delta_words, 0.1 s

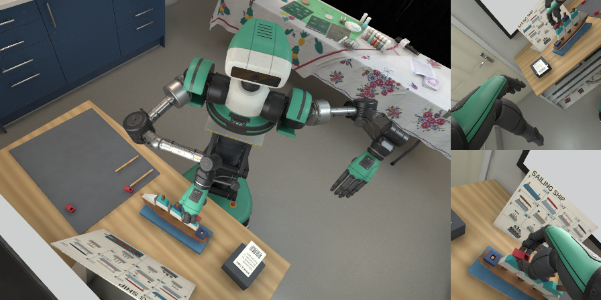R 56 944 367, 1 100 -3, -45 -2 -89, 12, tips 15 33 124, 23 61 125, 6 60 125, -10 43 56, -22 42 51. L 557 782 471, 0 100 0, 70 -1 72, 96, tips 15 12 123, 21 -106 124, 4 -106 125, -13 -107 122, -28 -104 102. Base. Camera 1146, 14 81 57, 98 -17 0

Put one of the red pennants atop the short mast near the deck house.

R down 7 away 1 close 12t500513496i499494498m499493497r500500500l500500500 B500500500
